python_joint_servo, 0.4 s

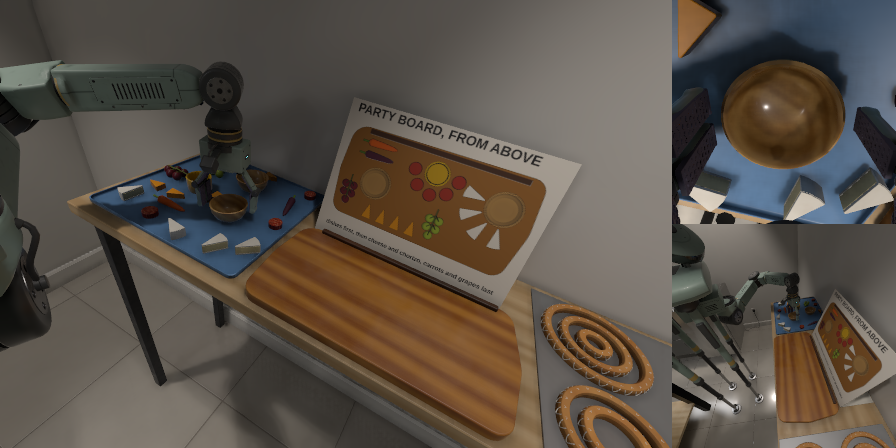R joints -48 102 74 118 71 98 107, 622 -94 44, 0 0 -100, 0 -100 0, 98. Torso joints 583. Base. Camera 83 -346 435, 81 1 -58, 13 -98 16
arm.servo_j([-0.830, 1.787, 1.290, 2.052, 1.246, 1.714, 1.866])
arm.gripper.move(0.098)
torso.move(0.583)
base.move(0.000, 0.000, 0.000)

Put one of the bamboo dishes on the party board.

arm.servo_j([-0.832, 1.780, 1.298, 2.059, 1.256, 1.706, 1.864])
